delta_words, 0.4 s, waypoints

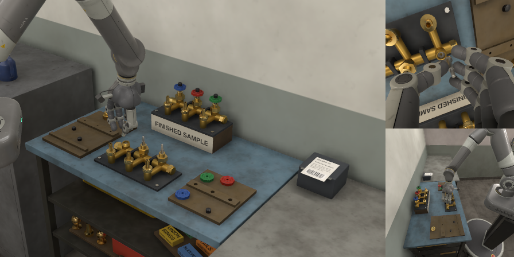R -210 801 1491, -10 98 17, -53 -20 82, 5, tips 0 -14 174, 30 11 176, 0 15 178, -30 11 176. Base. Camera 917, 1 48 88, 100 -2 0

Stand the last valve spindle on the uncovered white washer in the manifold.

R right 7 down 8 near 8 ccw 1 close 5t500506497i500500500m500491497r500500500 B500500500
